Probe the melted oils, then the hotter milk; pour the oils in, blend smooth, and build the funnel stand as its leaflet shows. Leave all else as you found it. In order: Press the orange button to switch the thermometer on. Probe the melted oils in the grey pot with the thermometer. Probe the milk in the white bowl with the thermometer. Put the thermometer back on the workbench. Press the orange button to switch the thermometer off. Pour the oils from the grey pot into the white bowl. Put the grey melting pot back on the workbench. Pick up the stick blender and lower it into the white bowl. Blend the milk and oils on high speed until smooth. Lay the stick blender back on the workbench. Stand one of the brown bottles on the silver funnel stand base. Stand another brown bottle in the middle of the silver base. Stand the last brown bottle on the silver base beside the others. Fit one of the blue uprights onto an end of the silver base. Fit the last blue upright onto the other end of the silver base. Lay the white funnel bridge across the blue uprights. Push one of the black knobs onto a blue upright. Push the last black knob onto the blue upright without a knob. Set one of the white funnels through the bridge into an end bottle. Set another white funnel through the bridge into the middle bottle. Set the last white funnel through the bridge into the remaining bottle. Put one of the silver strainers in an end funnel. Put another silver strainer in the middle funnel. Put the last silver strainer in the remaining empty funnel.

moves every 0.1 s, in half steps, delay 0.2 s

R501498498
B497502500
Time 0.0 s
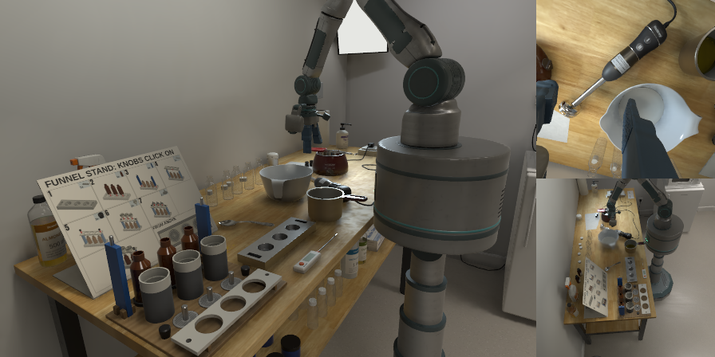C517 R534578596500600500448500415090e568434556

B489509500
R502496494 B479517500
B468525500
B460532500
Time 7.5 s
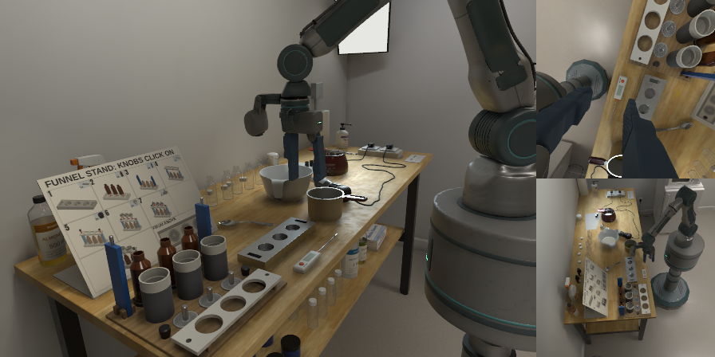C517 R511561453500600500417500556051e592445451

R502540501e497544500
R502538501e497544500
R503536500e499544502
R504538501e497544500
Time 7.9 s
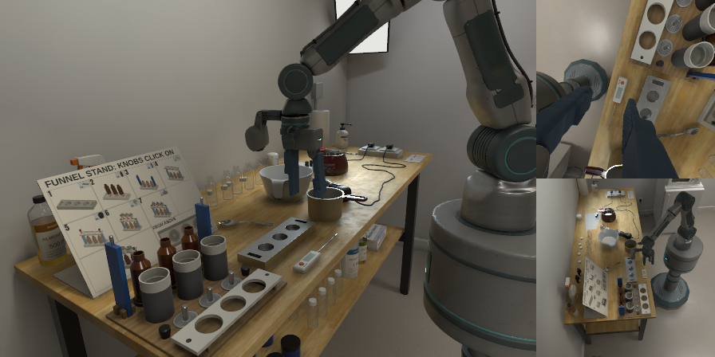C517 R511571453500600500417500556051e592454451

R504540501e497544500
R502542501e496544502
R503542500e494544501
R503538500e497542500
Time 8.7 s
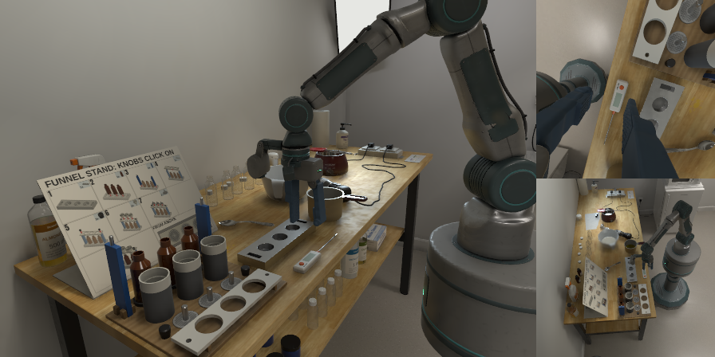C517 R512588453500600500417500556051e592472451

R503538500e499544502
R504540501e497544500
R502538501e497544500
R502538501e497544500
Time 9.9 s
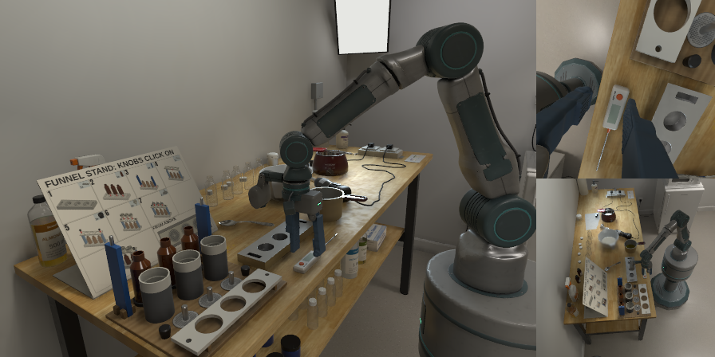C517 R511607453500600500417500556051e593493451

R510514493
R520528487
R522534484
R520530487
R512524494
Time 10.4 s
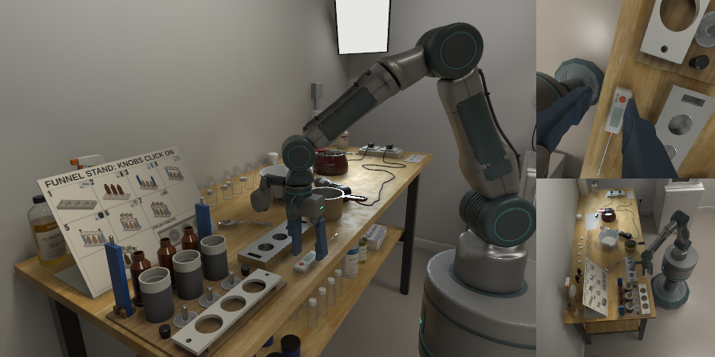C517 R513610452500600500417500556051e593493451

R506518499
R503508500
R502502501
R502490507500500503500
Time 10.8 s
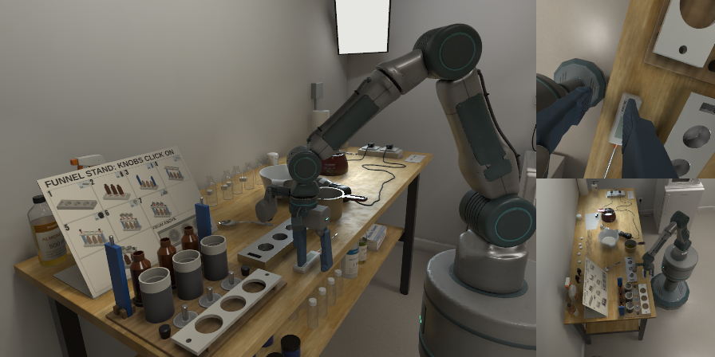C517 R515616450500600500417500556051e591494450

R500480513502500504500
R499480532506500509500
R495490546509500514500
R496496545509500514500
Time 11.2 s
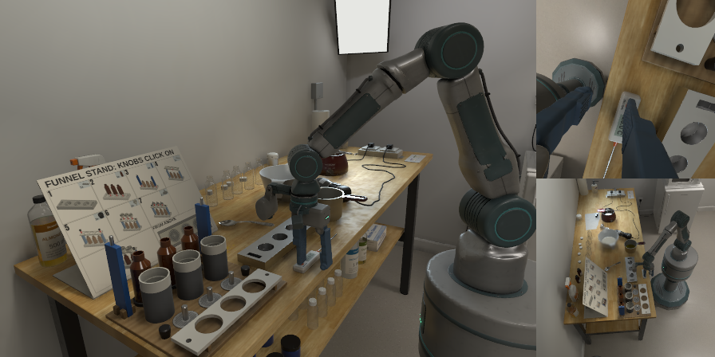C517 R515614451498600501417498556051e593493451

R496496532507500510500
R498498519505500506500
R500498510
R502498504
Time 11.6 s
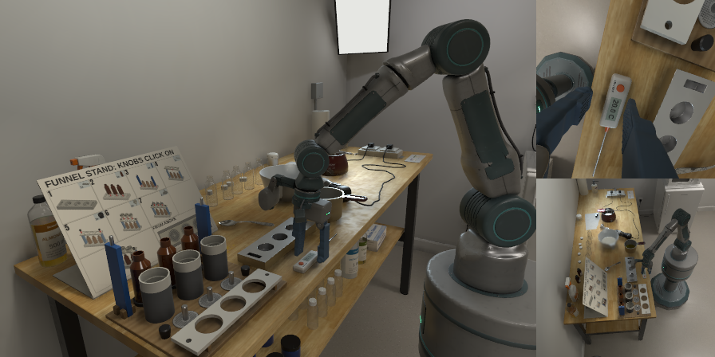C517 R514613459490599506418488556051e597492452

hold
hold
R503512502
R505526504502500501496
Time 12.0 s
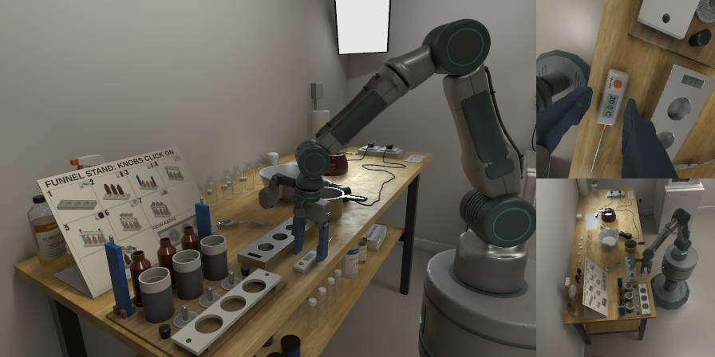C517 R514613461488599508418486556051e597492452

R507530500
R508522496
R507510498
hold
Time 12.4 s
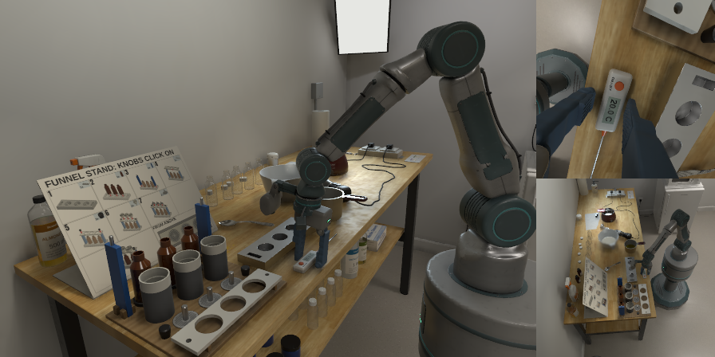C517 R514618461488599508418485556047e594493452

hold
R504500501500500500460
R504500501500500500460
R503500502500500500460
hold
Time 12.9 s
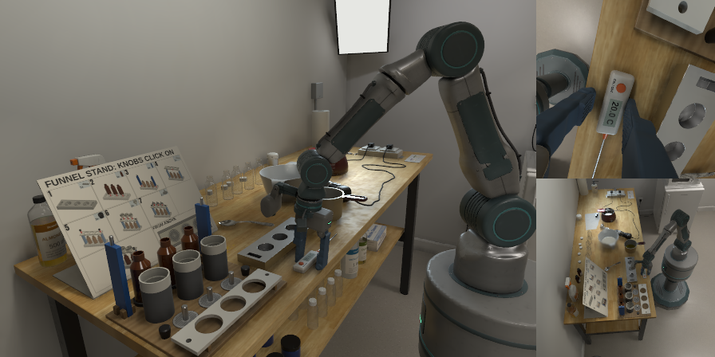C517 R514619460488599508418486556047e594493452

R502498501500500500490
R503498500500500500490
R503498500500500500490
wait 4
R503468500
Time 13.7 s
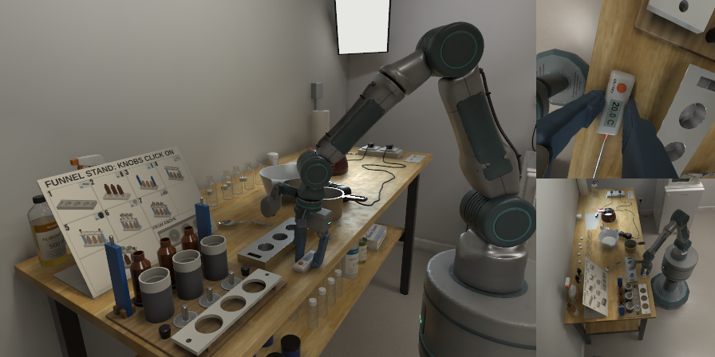C517 R514619461488599508418486556033e594493452

R502434501
R502404501
R502394504499502502500
R504390518495502504500
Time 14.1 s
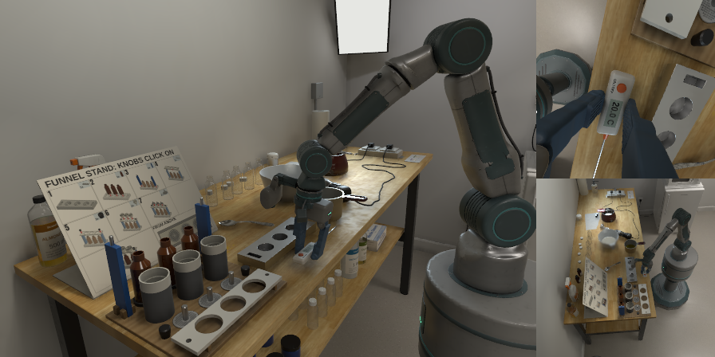C517 R514611461488599508418486556033e598491452

R506396535488502509500
R509416557481504515500
R511436574476506522500
R512450583472506524500
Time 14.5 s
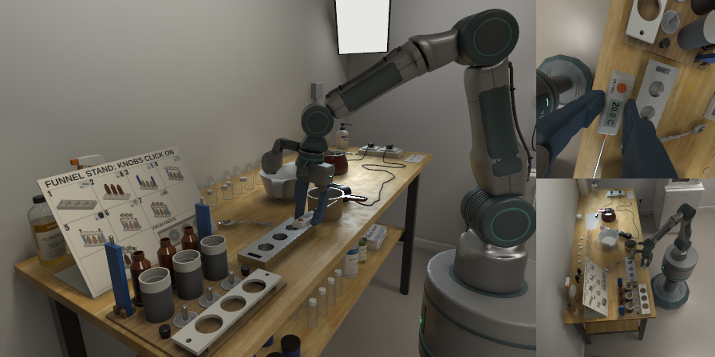C517 R515589465483599502420485558033e611488453

R513454585472506524500
R513456585472506524500
R511458584472506524500
R511458584472506524500
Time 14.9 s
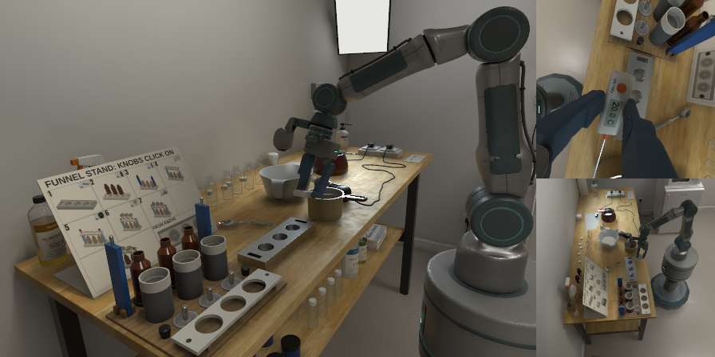C517 R518579483467593483425485564033e620486456

R511458584472506524500
R513456585472508524500
R514456584472506524500
R512456583472506524500
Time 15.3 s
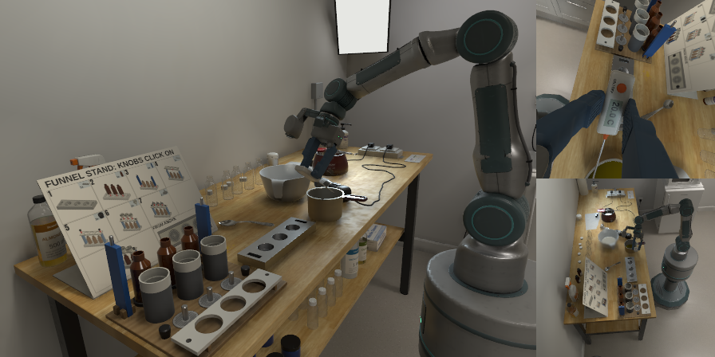C517 R520570501450580466430486570033e619487462

R511458578473506522500
R510464563478504519500
R507474543485504513500
R504486521490502507500
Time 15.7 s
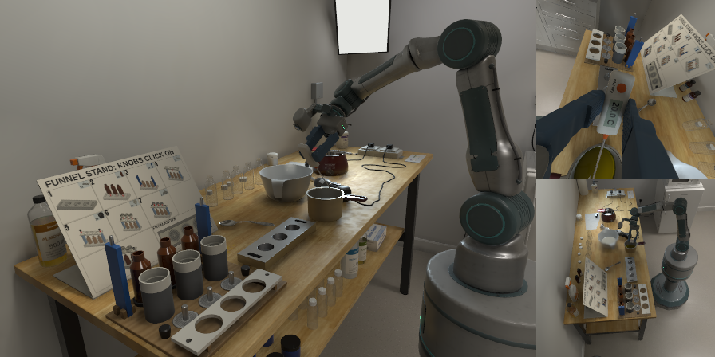C517 R522561518437563455435490576033e616489473

R501494506
hold
hold
hold
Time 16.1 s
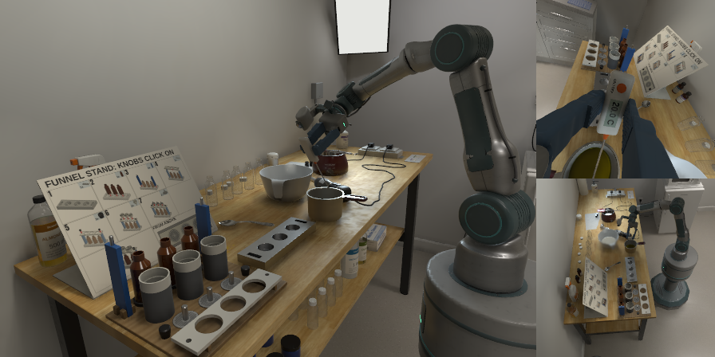C517 R523559523434557451437492577033e614491479

hold
hold
R501496496
R499496494
R499498494
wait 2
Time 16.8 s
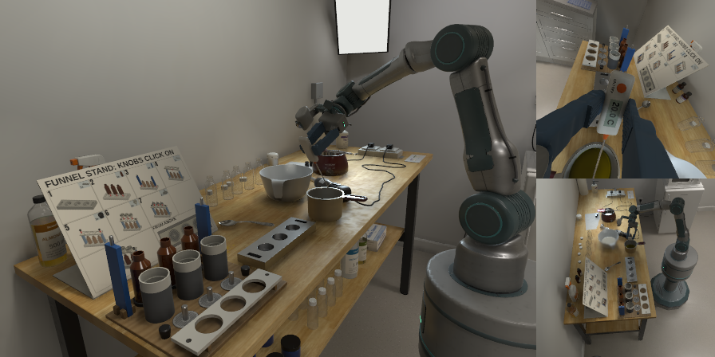C517 R523559522434557451437492577033e614491478

hold
R501522498
R503548500499502502500
R503566500
R504568498
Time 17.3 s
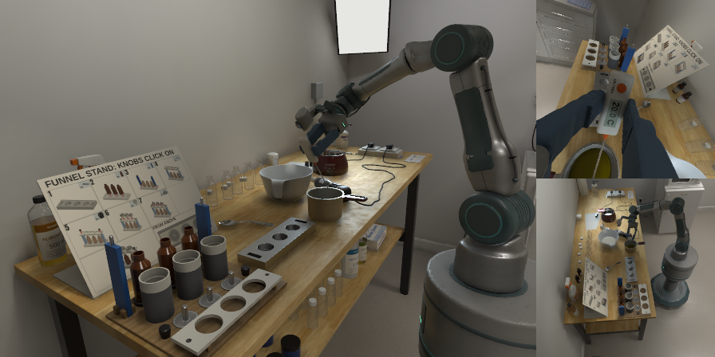C517 R523560522434557452437492577033e614491479

R502564497
R502554497
R502538497
R502526497
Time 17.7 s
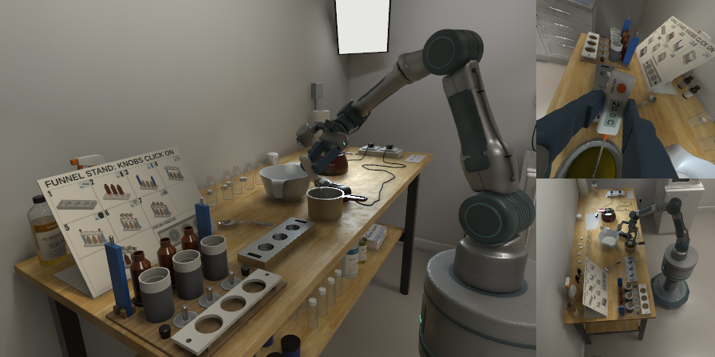C517 R523575523433556451437492577033e611493484

R502512497
hold
hold
R500498497
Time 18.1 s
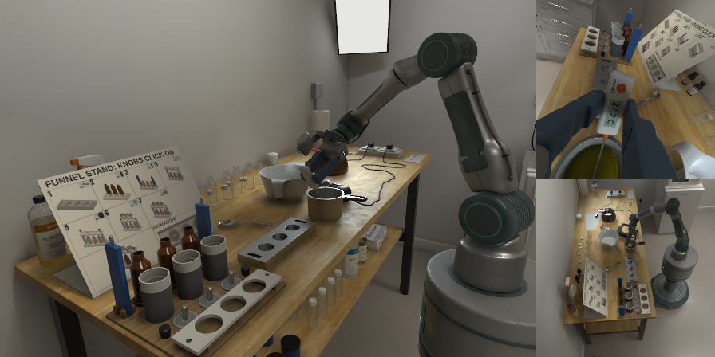C517 R523581523433556452437492578033e610494486

hold
hold
hold
hold
